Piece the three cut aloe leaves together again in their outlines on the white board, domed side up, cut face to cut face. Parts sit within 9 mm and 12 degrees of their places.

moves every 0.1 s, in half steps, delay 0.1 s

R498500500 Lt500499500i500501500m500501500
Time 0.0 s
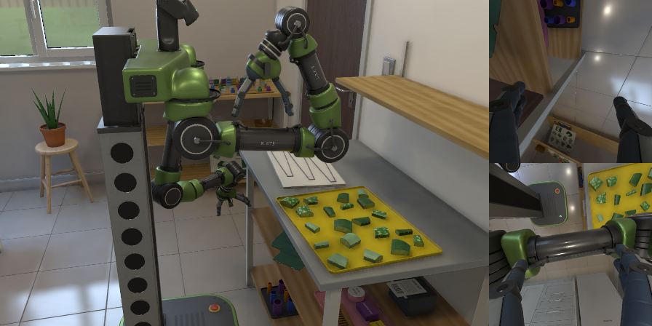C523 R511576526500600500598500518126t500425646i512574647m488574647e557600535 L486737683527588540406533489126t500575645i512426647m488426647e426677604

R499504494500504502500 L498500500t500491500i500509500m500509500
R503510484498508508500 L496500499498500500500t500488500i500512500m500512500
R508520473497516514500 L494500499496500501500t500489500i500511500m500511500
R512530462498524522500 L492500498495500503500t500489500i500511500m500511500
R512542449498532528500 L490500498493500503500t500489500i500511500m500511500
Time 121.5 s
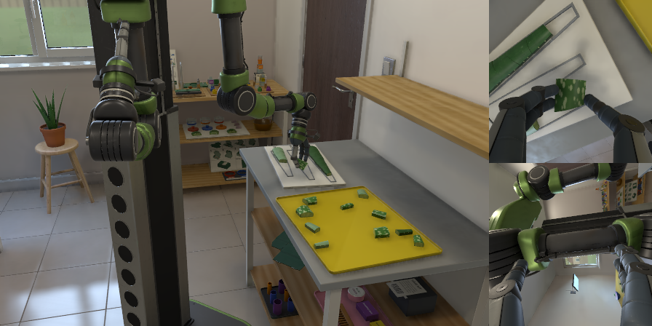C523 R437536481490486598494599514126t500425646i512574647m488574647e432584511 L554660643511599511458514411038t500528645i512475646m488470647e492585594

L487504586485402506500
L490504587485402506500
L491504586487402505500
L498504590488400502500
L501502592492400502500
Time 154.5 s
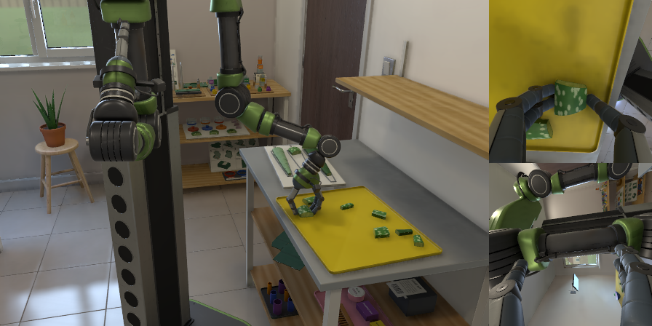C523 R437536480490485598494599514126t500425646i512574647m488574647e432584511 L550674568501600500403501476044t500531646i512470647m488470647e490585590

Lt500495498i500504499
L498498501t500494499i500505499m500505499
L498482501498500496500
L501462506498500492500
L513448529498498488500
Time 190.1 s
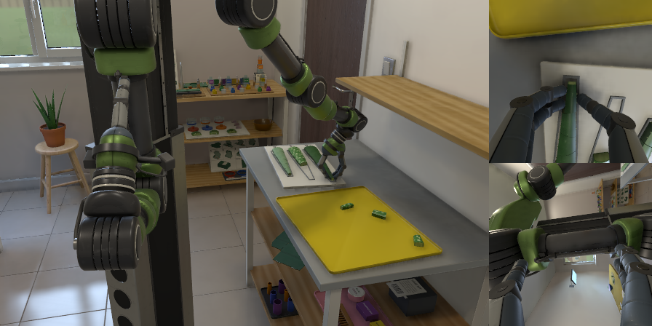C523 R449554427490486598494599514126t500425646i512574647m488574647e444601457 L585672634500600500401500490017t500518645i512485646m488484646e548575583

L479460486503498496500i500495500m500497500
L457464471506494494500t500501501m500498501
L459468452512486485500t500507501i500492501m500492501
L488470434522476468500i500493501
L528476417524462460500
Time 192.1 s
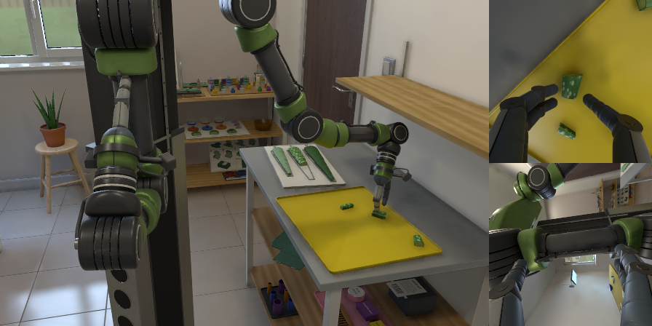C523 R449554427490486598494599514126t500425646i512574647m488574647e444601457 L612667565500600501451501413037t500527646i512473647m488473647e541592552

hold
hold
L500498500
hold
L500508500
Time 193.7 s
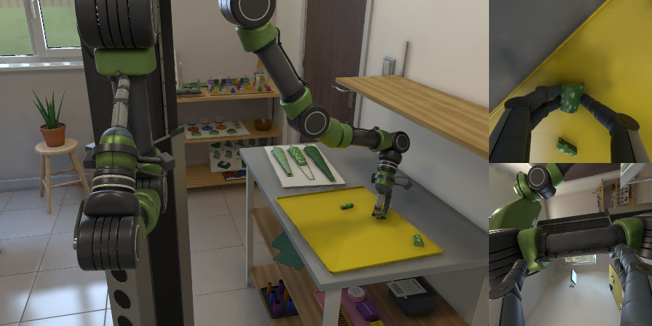C523 R449554427490486598494599514126t500425646i512574647m488574647e444601457 L614675564500600500450500413025t500522645i512479646m488479646e546589553

L490458515500490500500
L476450540500472500500
L457458573500450500500
L442472603500430500500
L431486622500416500500
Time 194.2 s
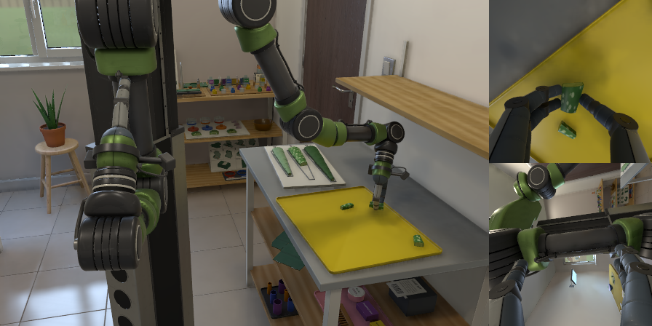C523 R449554427490486598494599514126t500425646i512574647m488574647e444601457 L610667570500600500463500407024t500521645i512480646m488480646e539592554

L427492631500408500500
L426496634500406500500
L426496634500406500500
L425496632500406500500
L423496633502406499500
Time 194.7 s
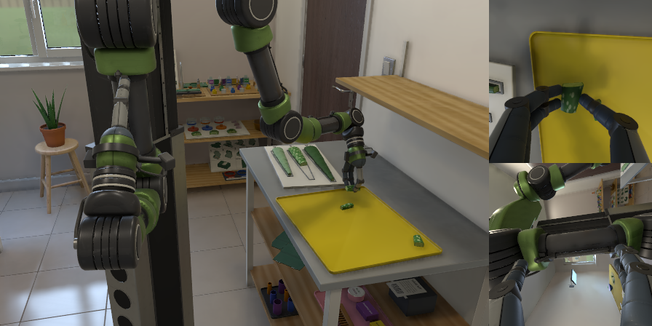C523 R449554427490486598494599514126t500425646i512574647m488574647e444601457 L595665599500600499530500405024t500521645i512480646m488480646e526596560

L423494633503406501500
L423496633503406501500
L426496634503406501500
L428496633502408499500
L430496628502412499500
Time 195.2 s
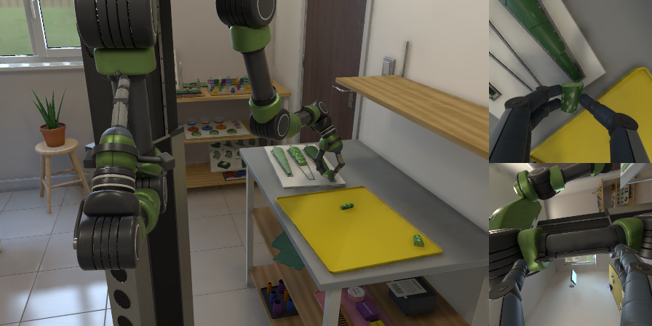C523 R449554427490486598494599514126t500425646i512574647m488574647e444601457 L579665628500600499586500449023t500521645i512480646m488480646e518596566

L435500616503420501500
L444502600503430501500
L455502582503442501500
L467504561501456502500
L477502542501470502500
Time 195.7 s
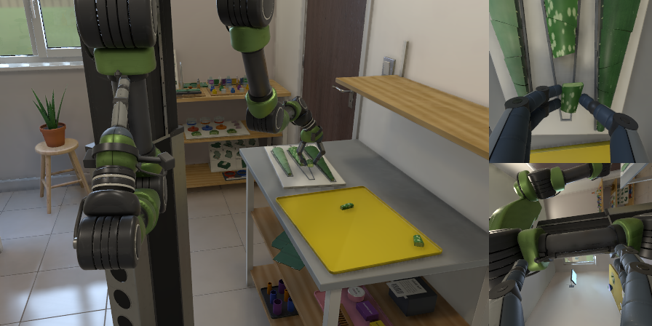C523 R449554427490486598494599514126t500425646i512574647m488574647e444601457 L565665653500600499600500506023t500521645i512480646m488480646e515594574

L485502524503484501500
L492498511503492501500
hold
hold
hold
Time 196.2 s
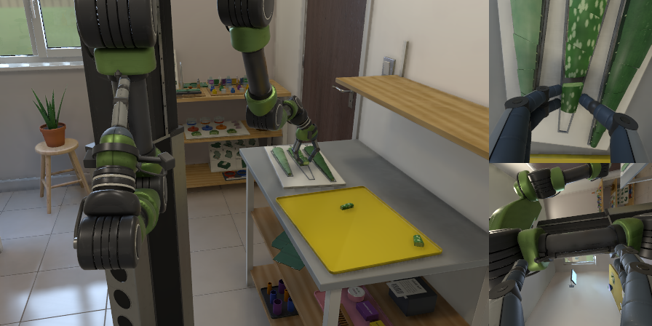C523 R449554427490486598494599514126t500425646i512574647m488574647e444601457 L562666659500600500598500521023t500521645i512480646m488480646e515592577

hold
hold
L498498496
L500498496
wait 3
L499510503499504498500
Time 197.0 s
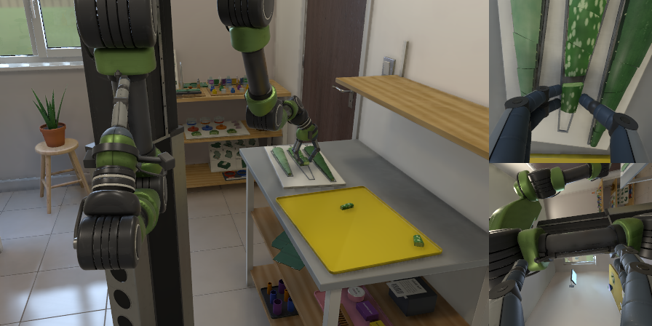C523 R449554427490486598494599514126t500425646i512574647m488574647e444601457 L562666659500600500598500521023t500521645i512480646m488480646e515593576

L501522506499506498500
L500528509
L499526507
L498518505
L498512501t500497499
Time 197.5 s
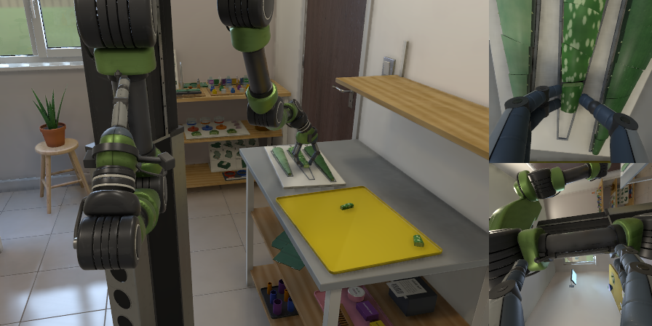C523 R449554427490486598494599514126t500425646i512574647m488574647e444601457 L563670660500600500598500518023t500521645i512480646m488480646e516591580

L497506499t500499500i500501500m500501500
L497504499t500501500i500499500m500499500
Lt500502500i500497500m500498500
L499498498t500503500i500496500m500496500
L499482498t500504500i500494501m500494501
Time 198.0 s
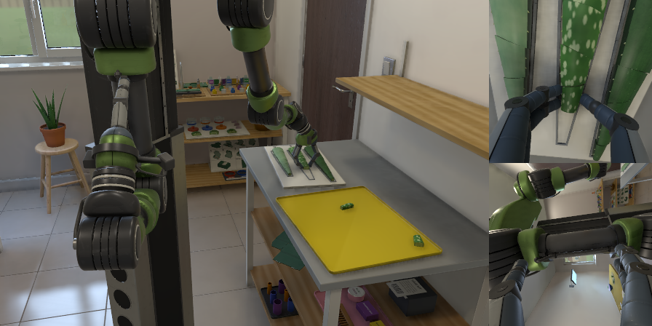C523 R449554427490486598494599514126t500425646i512574647m488574647e444601457 L563672661500600500598500518025t500523645i512480646m488480646e516590581

L501462493t500505500i500492501m500493501
L512448471500502500500i500495500
L525446441500506500500t500499500i500501500m500501500
L545458406500510500500t500495499i500505499m500504499
R498500496 L559476381500512500500t500498500i500503500m500503500
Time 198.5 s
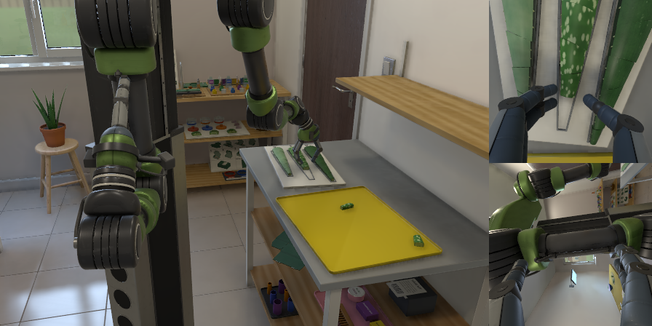C523 R449554427489486598494599514126t500425646i512574647m488574647e444601457 L564665657500600500599500517037t500527645i512473646m488473647e515593575

L567490365500512500500t500498500m500502500
L568498360500512500500t500496499i500503499m500504499
L570498359500512500500t500499500i500501500m500501500
L570498359499512498500t500501501m500499501
L570498359499512498500i500499501m500498501
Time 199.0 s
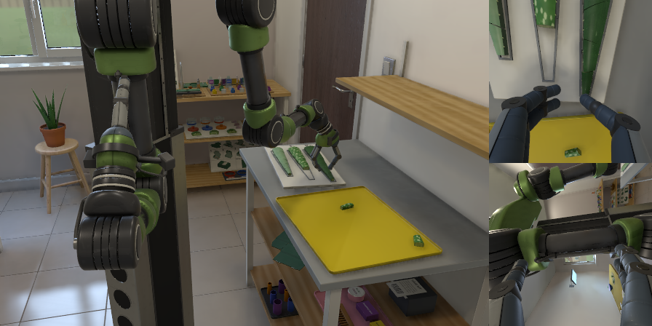C523 R449554427489486598494599514126t500425646i512574647m488574647e444601457 L579662628500600500600500508027t500522644i512477646m488478646e513600556

L568500360497512499500
L568500360497514499500
L568500360500514500500
L568498360500514500500
L567498358499512498500
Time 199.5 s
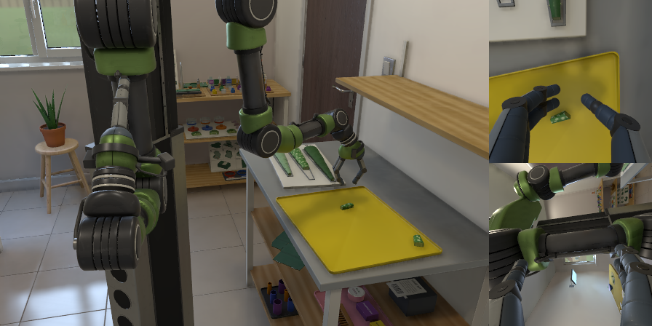C523 R449554427489486598494599514126t500425646i512574647m488574647e444601457 L595662597500600500600500498031t500525646i512476647m488476647e510602545

L568498360499512498500
L568498360499512498500
L568498360497512499500
L571498361497512499500
L571498361499514498500
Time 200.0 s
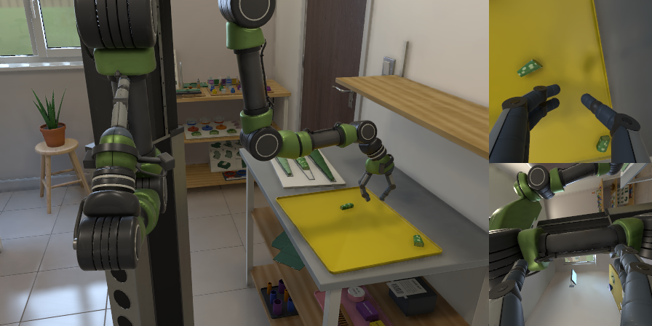C523 R449554427489486598494599514126t500425646i512574647m488574647e444601457 L610662566500600501599500488031t500525646i512476647m488476647e511602541

L567500362499514498500
L561506372499512498500
L555512385497510499500
L544518404497508499500
L535520425499506498500
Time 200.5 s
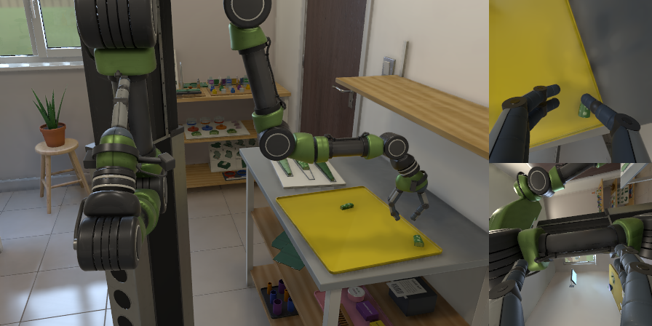C523 R449554427490485598494599514126t500425646i512574647m488574647e444601457 L626663537500600500598500479031t500525646i512476647m488476647e522600538

L525518448499504498500
L516512467
L507508483500502500500
hold
hold
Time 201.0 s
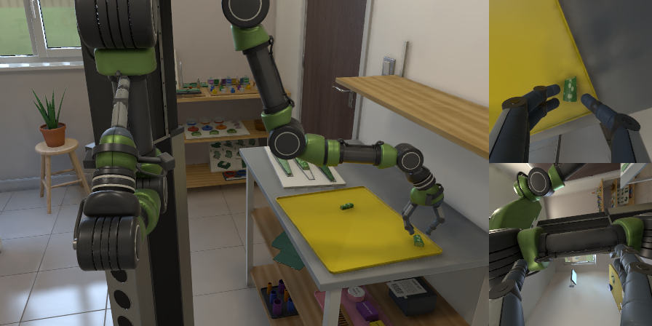C523 R449554427490486598494599514126t500425646i512574647m488574647e444601457 L631667525500600500597500476031t500525646i512476647m488476647e529598535

hold
hold
hold
L497498504
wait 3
L496516502
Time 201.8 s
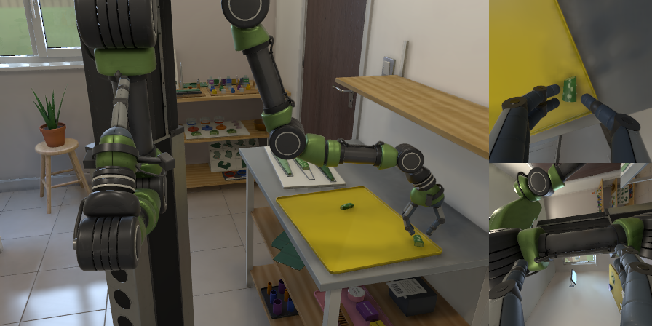C523 R449554427490486598494599514126t500425646i512574647m488574647e444601457 L631667525500600500597500475031t500525646i512476647m488476647e529598535

L495534503500502500500t500495500i500504500m500505500
L495540503t500494500i500505500
L496532502t500494500i500505500m500505500
L496522502t500494500i500505500m500506500
L498514501t500494500i500505500m500505500
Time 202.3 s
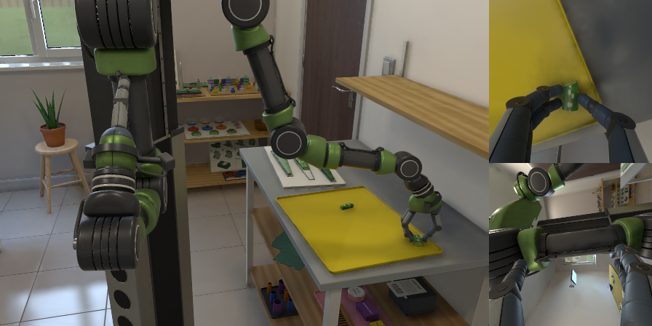C523 R449554427490486598494599514126t500425646i512574647m488574647e444601457 L631673526500600500597500475021t500519646i512481647m488481647e530598535

Lt500497499i500502499m500502499
Lt500494497i500504498m500505498
hold
L497500499t500493498i500505499m500506499
L496484500
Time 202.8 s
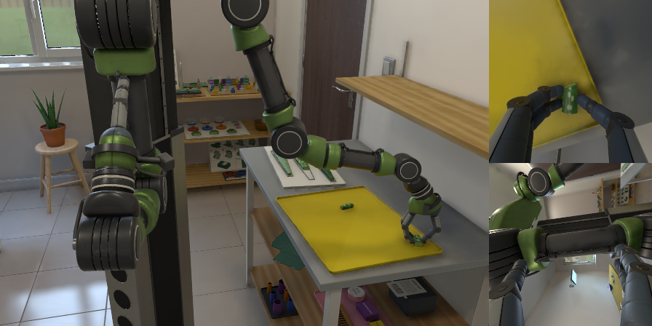C523 R449554427490485598494599514126t500425646i512574647m488574647e444601457 L631674526500600500597500475018t500517645i512482646m488482647e530597535

L494466506500504500500
L478454527500518500500
L458454554500536500500
L436466584498556501500
L419480604497572499500
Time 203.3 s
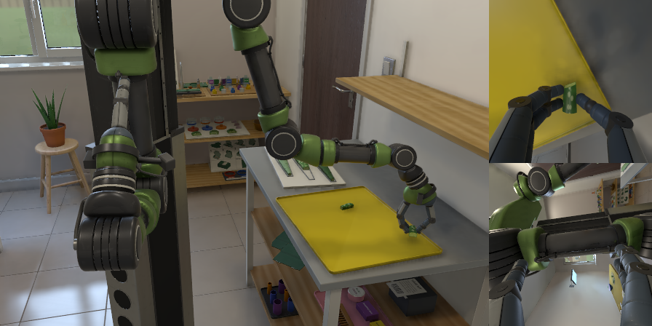C523 R449554427490485598494599514126t500425646i512574647m488574647e444601457 L626667531500600501592500462016t500516645i512483647m488483647e526599537

L412490619497582499500
L412496624499586498500
L415496626501586497500
L417496630504586498500
L428494638506584494500
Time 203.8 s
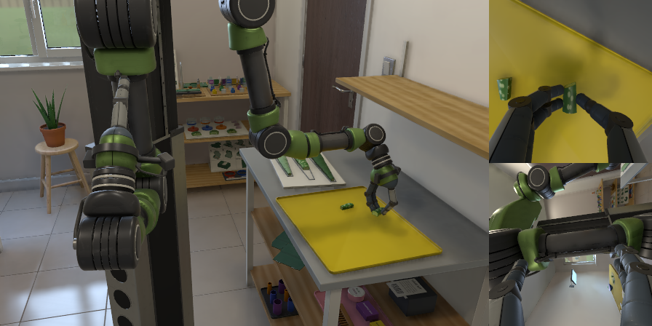C523 R449554427490486598494599514126t500425646i512574647m488574647e444601457 L608666557501600500553499415016t500516645i512483647m488483647e517601543

L440494643508580494500
L452492648514576493500
L462490651520572491500
L468490653525572491500
L470492652528574494500
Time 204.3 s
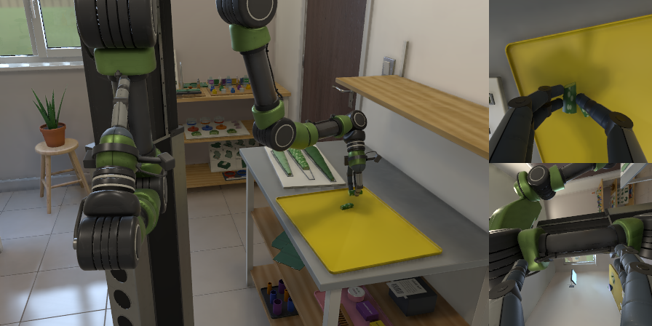C523 R449554427490486598494599514126t500425646i512574647m488574647e444601457 L596664589510599506497507400016t500516645i512483647m488483647e521599552

L470492652532576497500
L469492650533580498500
L458494642531586506500
L443496632524590515500
L426498616511592526500
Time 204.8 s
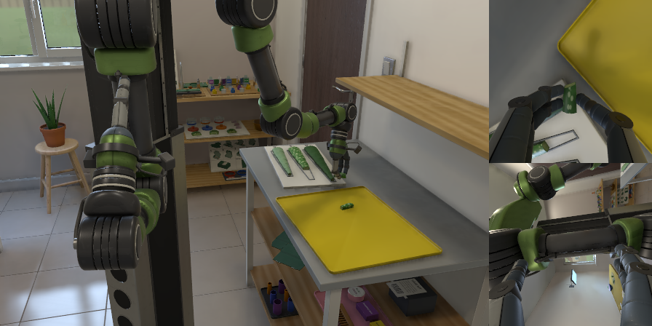C523 R449554427490486598494599514126t500425646i512574647m488574647e444601457 L589663622520596518442527423016t500516645i512483647m488483647e527595563

L412500599500590534500
L404504580490582537500t500496499m500505498
L406508566483572536500
L421508560485560528500
L441508556490550519500
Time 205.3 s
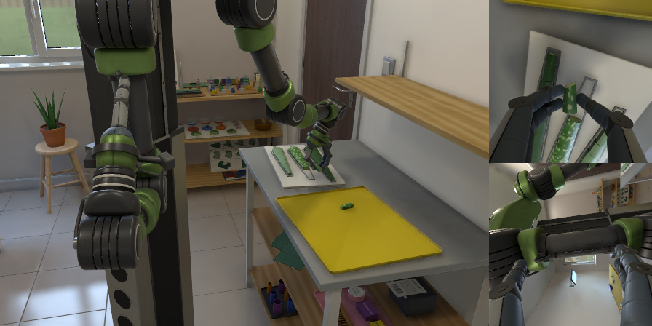C523 R449554427490486598494599514126t500425646i512574647m488574647e444601457 L570665640506600503404506472016t500516646i512483647m488483647e531588576

L464506546496536509500
L479502534500524504500
L490500519501514502500
hold
hold
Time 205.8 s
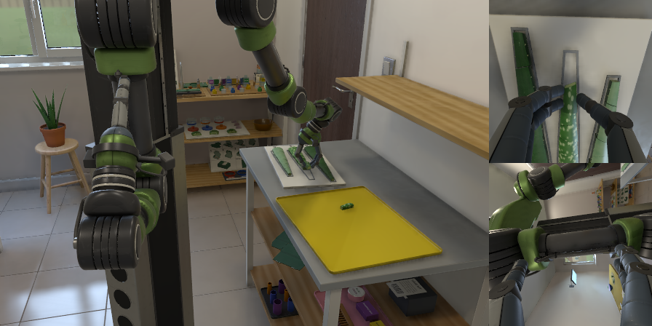C523 R449554427490486598494599514126t500425646i512574647m488574647e444601457 L563666648500600499400500495016t500516646i512483647m488483647e533584583

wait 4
L499496498
hold
L499498498
hold
hold
hold
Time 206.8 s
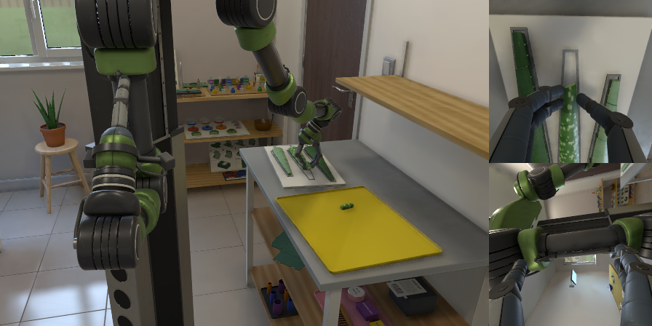C523 R449554427490486598494599514126t500425646i512574647m488574647e444601457 L564666648500600499400500495016t500516646i512483647m488483647e533584583

L499508498
L500518500502502499500
L501526502
L500524504
L497518504
L496512502t500496499i500503499m500504499
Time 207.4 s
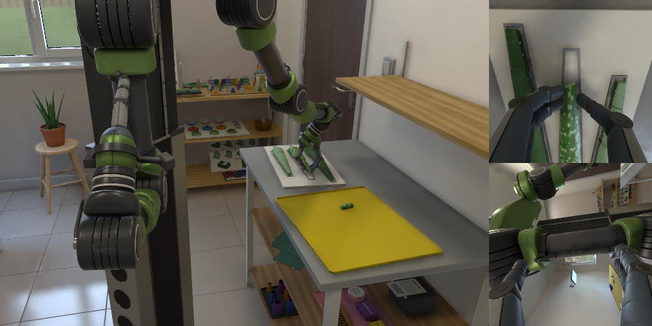C523 R449554427490486598494599514126t500425646i512574647m488574647e444601457 L564670649500600500400500496016t500516646i512483647m488483647e535582585

L497506499t500499500i500501500m500501500
Lt500501500i500499500m500499500
Lt500502500i500498500m500498500
L497500499t500504500i500497500m500497500
L497484499t500505500i500496500m500496500
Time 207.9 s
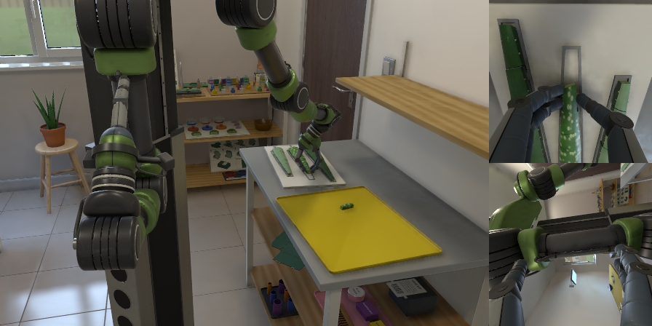C523 R449554427490486598494599514126t500425646i512574647m488574647e444601457 L564672649500600500400500496018t500517646i512481647m488481647e535581586

L499468494500502500500t500510500i500494499m500494499
L507452476500512500500t500507500i500496500m500496500
L516446449500524500500t500499500i500502500m500502500
L527458413500540500500
L536474384500554500500
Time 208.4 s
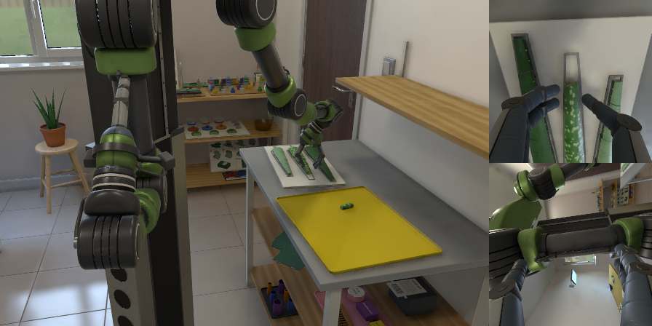C523 R449554427489486598494599514126t500425646i512574647m488574647e444601457 L565665646500600500400500502032t500525646i512476647m488477647e532586579

L542488365500564500500
L545494358500568500500
L547498358500568500500
L546500360500568500500
L546502360498566501500
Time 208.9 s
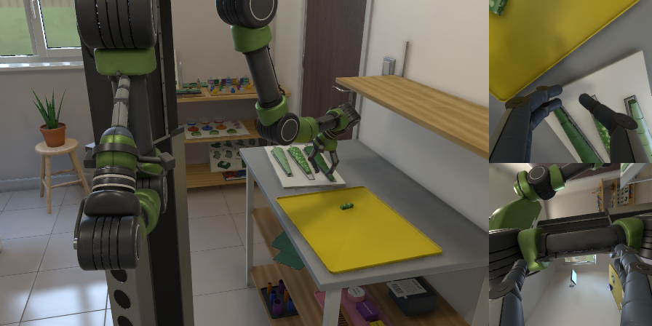C523 R449554427489486598494599514126t500425646i512574647m488574647e444601457 L575662618500600501411500547024t500521646i512480647m488480647e523598556

L543504364497564499500
L540510375497560499500
L534516389499554498500
L527520411499544498500
L522520430499534498500
